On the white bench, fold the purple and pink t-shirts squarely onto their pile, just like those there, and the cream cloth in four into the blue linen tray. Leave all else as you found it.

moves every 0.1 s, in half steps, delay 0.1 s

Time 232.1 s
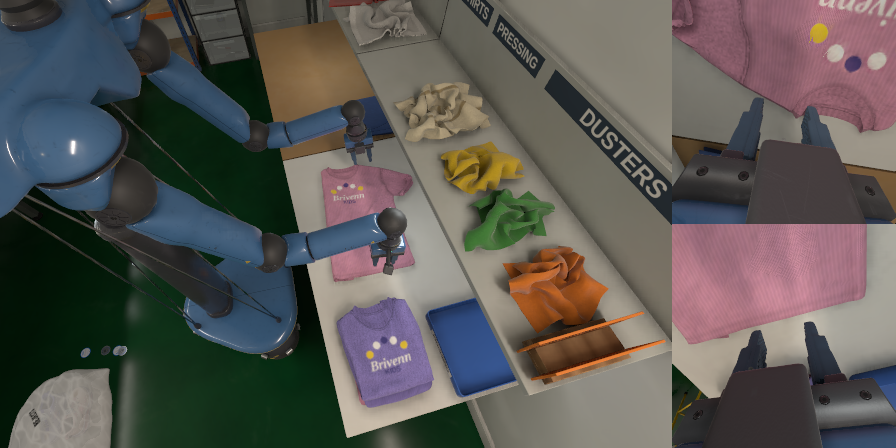C559 R527734354500600500599500510045e448685340 L515731456517598504402517491045e427685443

R510526509500498500500 L503532503498498508500
R516534512 L505540505498498510500
R516538512500496500500 L505544505497496512500
R516536512 L505542505497496512500
R514534512 L505538505498498510500
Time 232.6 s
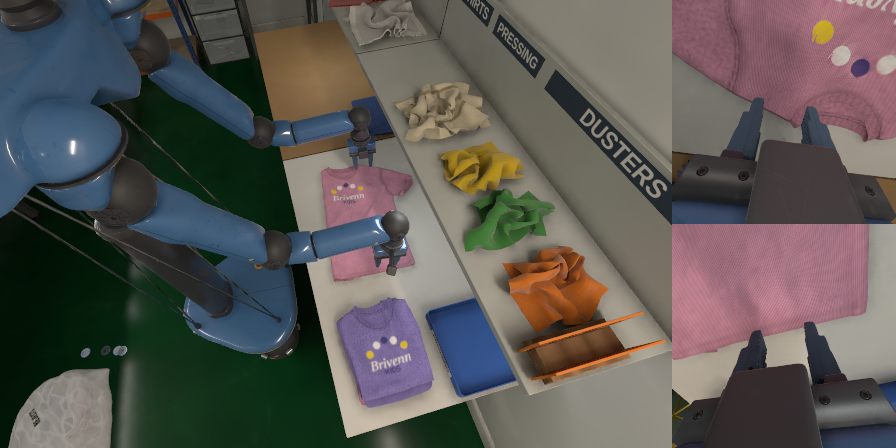C559 R529741356500600500599500511045e451683341 L516739457510599502401510490045e432681444

R512530509500498500500 L503534505498498510500
R509522506 L501528502498498508500
R505516505 L501518502499498504500
L502508500
hold
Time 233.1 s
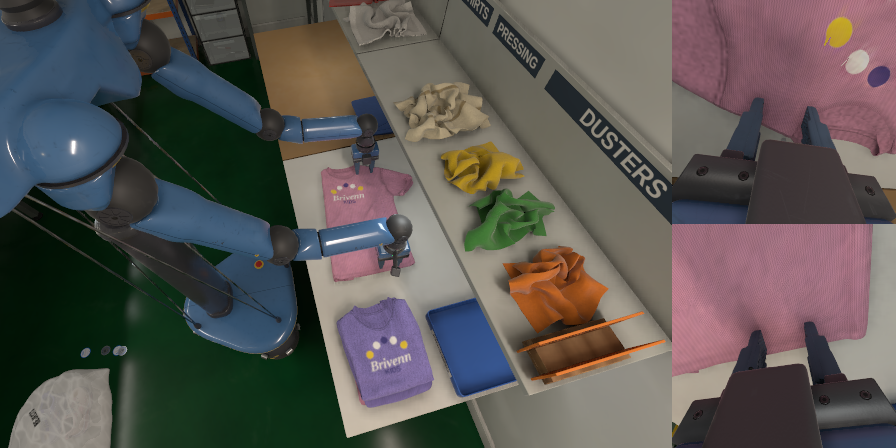C559 R533750359500600500599500513045e455680342 L517750458500600500401500487045e439675446

R500498500
R500500500
hold
hold
R500502500 L500502500
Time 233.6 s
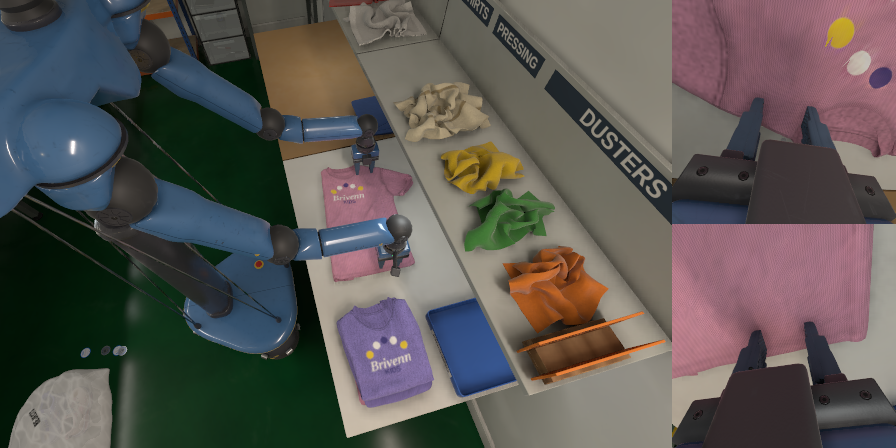C559 R533750359500600500599500513045e456680342 L517750458500600500401500487045e440675446

R500506500
R500506500 L500502500
R498506500500500500494 L498502500500500500494
R496508499 L496502499
R494508499500500500490 L496504501500500500490
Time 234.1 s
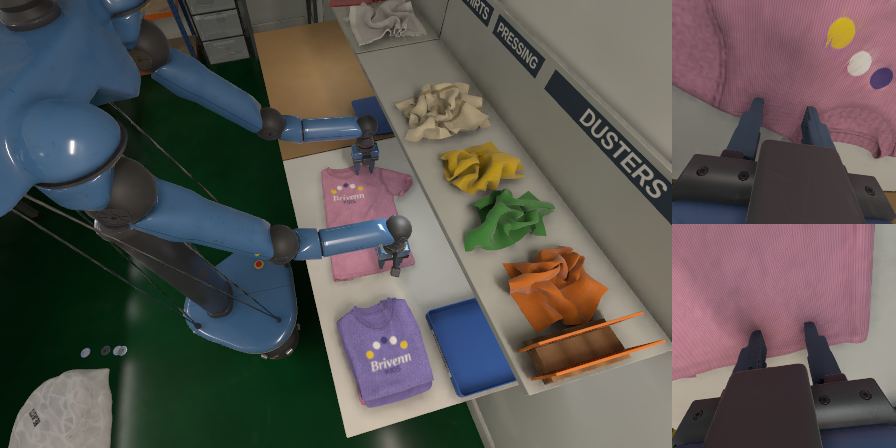C559 R533751359500600500599500513045e456679342 L517750458501600500401501487045e440675446

R490508498 L496504501
R490508498500500500492 L494504499500500502490
R490508498 L494504499
R492506498500500502495 L494504499500500500495
R492508498 L492504498
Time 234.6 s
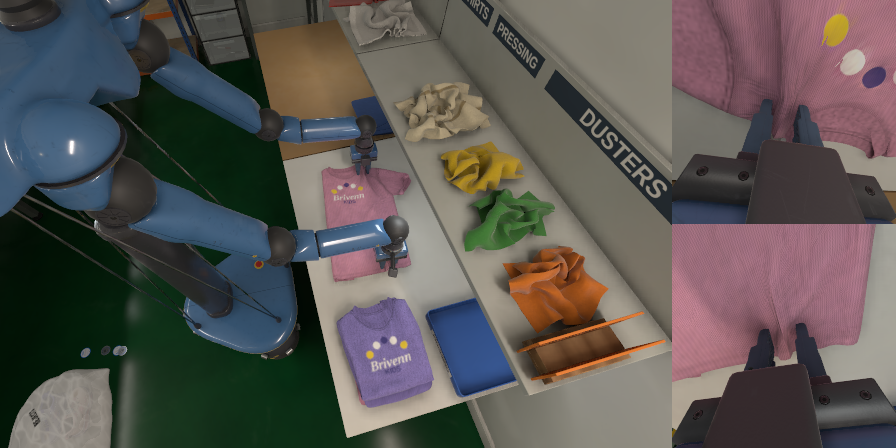C559 R531751359501600500599499513023e454681342 L516751458500600500401500487022e439676446

R492508498500500502494 L492504498500500500495
R490508500 L492504498
R490508500500500500494 L494506499500500502494
R490508498 L494506499
R490508498500500502494 L492504498500500500494
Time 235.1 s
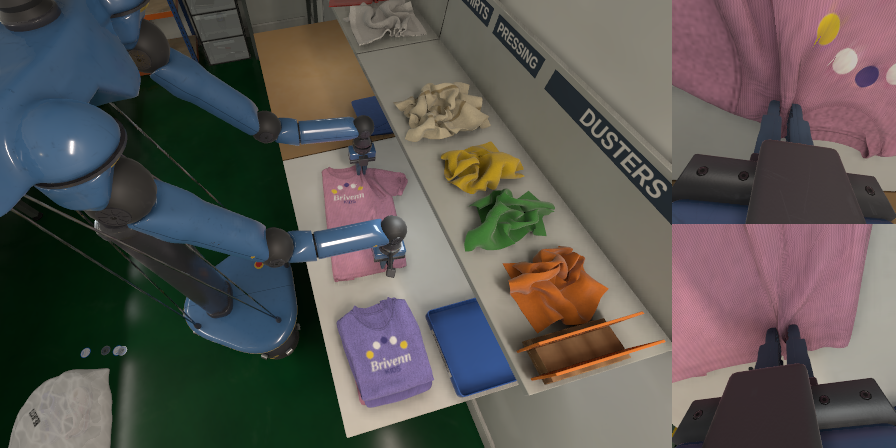C559 R530751359501600500599499513011e452682342 L514751458500600500401500487011e437678446

R488508497500500502494 L490504500500500500494
R486508497 L488506499
hold
hold
R496508499500500502490 L498506500500500502490
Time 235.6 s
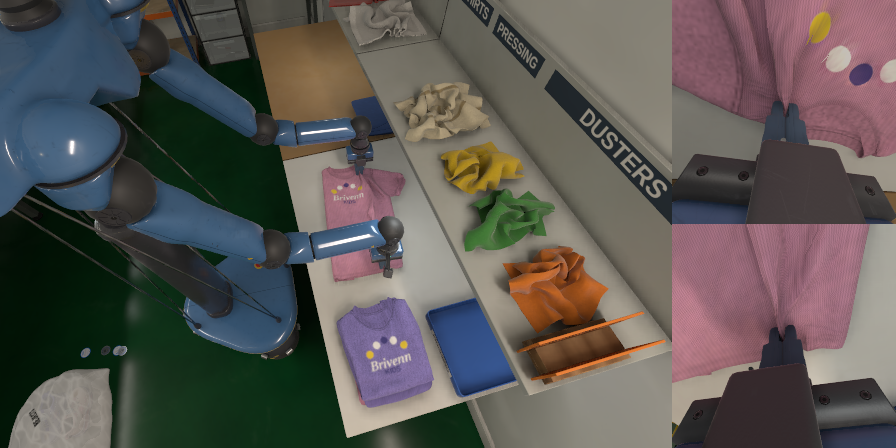C559 R528751358501600500599499514005e450683341 L512751458501600500401501487004e434680445

L498506500
hold
hold
R494498499 L496496499
R493486496 L492486500
R493470496500500502500 L491472502
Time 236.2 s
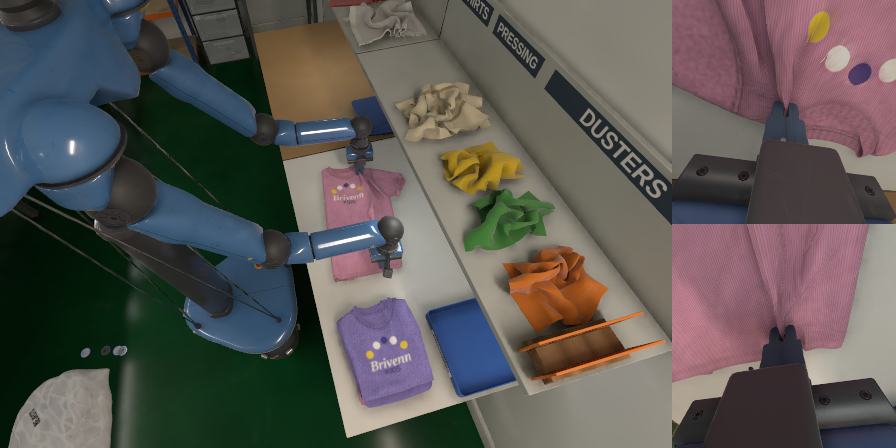C559 R527750358500600500599500514004e449684341 L512750458500600500401500487004e434680445

R489460495 L489462501
R487456495500498500500 L486460499
R486456497 L484460498
R486456499500500498500 L486460499500500498500
R484458498 L486464499
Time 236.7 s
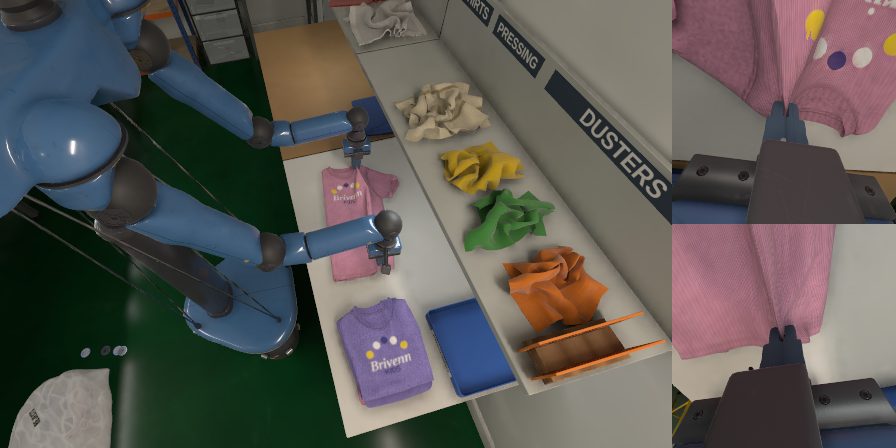C559 R525740357500600500599500514004e446686340 L509741458501600500401501487003e430683445

R482460498501500496500 L484466498499500498500
R482460498 L482466498499500496500
R478462497500500494500 L480468497501500494500
R476462496500500490500 L480468497502500492500
R474464496502500490500 L478470497502500490500
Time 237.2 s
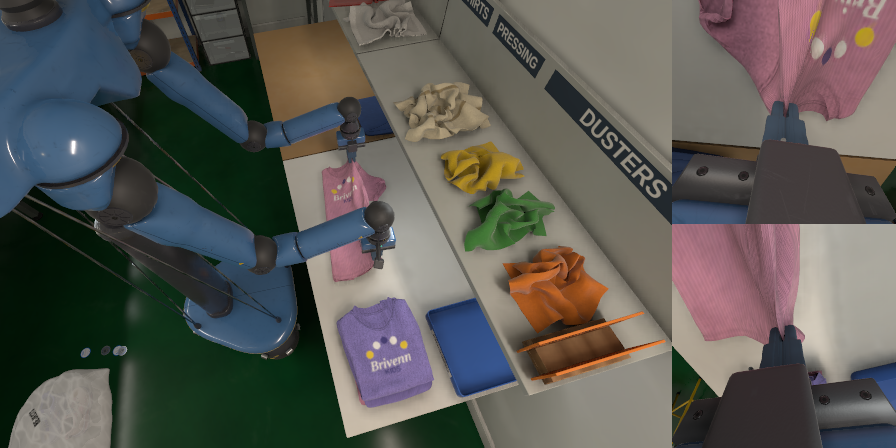C559 R520729357505600500599495514004e441688340 L504731457505600500401505487003e424686444

R472466495502500490500 L478472497500500490500
R470470495500500490500 L477472494500500492500
R470470495501500488500 L476472496502500492500
R468472494503500488500 L474474496502500490500
R467474494502500490500 L474474496500500490500
